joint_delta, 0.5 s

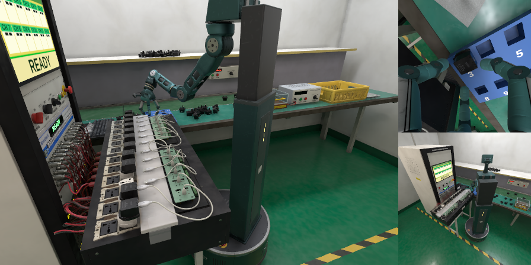R joints 3 35 78 45 -107 112, 555 60 92, -6 4 -100, -12 -99 -4, 60, tips 0 -38 152, 33 19 152, -33 19 152. Torso joints 630. Base. Camera -469 918 540, 54 -73 -41, -81 -59 -2

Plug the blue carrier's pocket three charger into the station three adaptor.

R501488472491527469501t500501500i500501500m500500500 B500500500
